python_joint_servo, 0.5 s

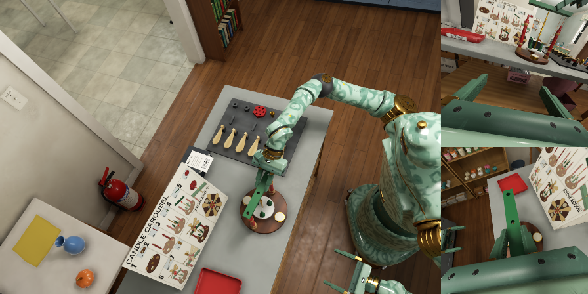R joints 129 20 -92 75 -86 64 -20, 655 30 236, 37 63 -68, 86 -51 0, 27. L joints -52 62 35 144 -49 -7 -69, 432 289 17, 87 -47 -17, -47 -88 4, 110. Torso joints 179. Base. Camera 598 398 1263, 18 -46 -87, -98 1 -20
right.servo_j([2.257, 0.350, -1.599, 1.315, -1.498, 1.111, -0.344])
right.gripper.move(0.027)
left.servo_j([-0.906, 1.086, 0.616, 2.512, -0.861, -0.123, -1.204])
left.gripper.move(0.110)
torso.move(0.179)
base.move(0.000, 0.000, 0.000)

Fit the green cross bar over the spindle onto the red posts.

right.servo_j([2.198, 0.377, -1.620, 1.387, -1.539, 1.032, -0.287])
right.gripper.move(0.000)
